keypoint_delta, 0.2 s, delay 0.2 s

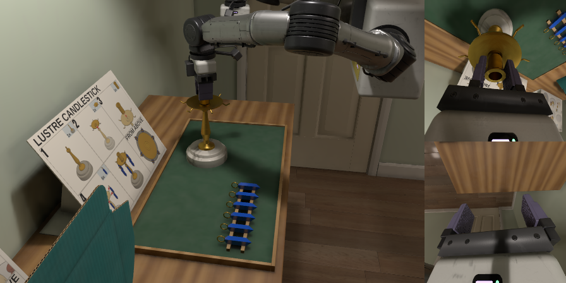R 64 389 1367, -3 100 -3, -100 -3 5, 94. L -35 451 1046, 0 100 0, 22 0 -97, 33. Base. Camera 676, -1 50 86, 100 3 0

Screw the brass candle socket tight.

R500500500 L500500500460500494540500506 B500500500
